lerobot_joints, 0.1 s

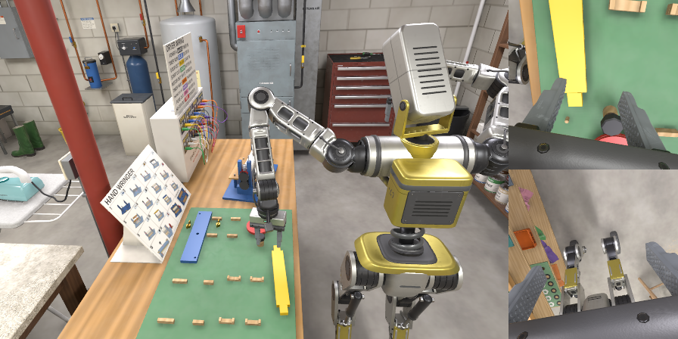R joints 123 27 -94 96 -60 98 -110, 395 -80 361, 0 0 -100, 0 -100 0, 110. L joints 137 50 85 139 96 46 -22, -39 436 96, -1 0 -100, 15 99 -1, 58. Torso joints 421. Base. Camera -818 391 833, 86 9 -50, 8 -100 -4
{"right_j1.pos": 122.9, "right_j2.pos": 27.3, "right_j3.pos": -94.4, "right_j4.pos": 96.1, "right_j5.pos": -59.7, "right_j6.pos": 97.6, "right_j7.pos": -110.3, "right_grip.pos": 100, "left_j1.pos": 137.4, "left_j2.pos": 50.0, "left_j3.pos": 85.5, "left_j4.pos": 139.2, "left_j5.pos": 95.7, "left_j6.pos": 45.9, "left_j7.pos": -21.6, "left_grip.pos": 53, "t1.pos": 420.5, "forward.pos": 0.0, "left.pos": 0.0, "turn_left.pos": 0.0}

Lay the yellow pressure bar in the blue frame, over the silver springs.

{"right_j1.pos": 122.9, "right_j2.pos": 27.3, "right_j3.pos": -94.4, "right_j4.pos": 96.1, "right_j5.pos": -59.7, "right_j6.pos": 97.6, "right_j7.pos": -110.3, "right_grip.pos": 100, "left_j1.pos": 138.5, "left_j2.pos": 62.2, "left_j3.pos": 81.2, "left_j4.pos": 137.4, "left_j5.pos": 102.6, "left_j6.pos": 50.4, "left_j7.pos": -26.6, "left_grip.pos": 53, "t1.pos": 420.5, "forward.pos": 0.3, "left.pos": 0.0, "turn_left.pos": 0.0}
